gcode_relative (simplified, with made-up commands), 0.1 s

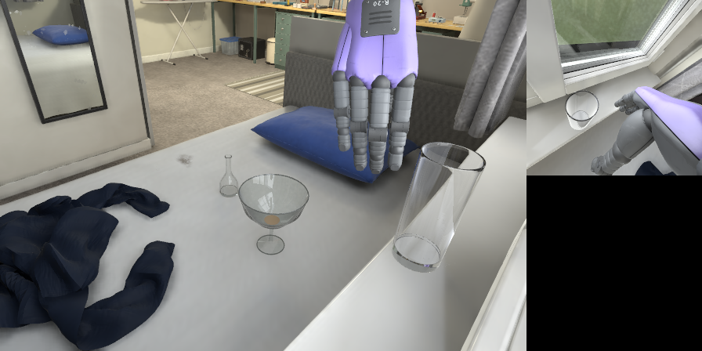R 637 414 546, -28 4 -96, 85 47 -23, 93, tips 15 -8 122, 21 102 120, 4 103 123, -12 104 120, -28 100 99. Base. Camera 986 551 693, -62 -58 -53, -70 71 3

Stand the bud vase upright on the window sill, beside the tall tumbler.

G91 G1 X7.5 Y-18.5 Z-14.2 A0.0 B0.8 C-3.3 S93.1
